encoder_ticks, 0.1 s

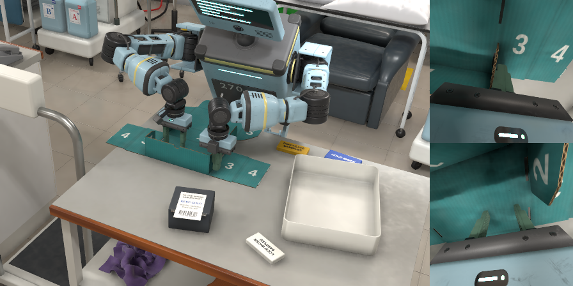R joints 141 34 -106 111 -80 79 79, 480 -133 15, 1 0 -100, -9 -100 0, 53. L joints 131 17 -94 82 -84 89 -120, 565 57 26, 0 1 -100, 8 100 1, 0. Torso joints 286. Base. Camera 2007 538 1114, -79 -27 -55, -35 94 5
3650,2438,844,3306,1139,2949,2942,53,3541,2241,980,2983,1093,3064,685,0,286,0,0,2048

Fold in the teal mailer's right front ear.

3636,2443,836,3308,1127,2932,2940,53,3537,2194,983,2977,1095,3063,723,0,285,0,0,2049
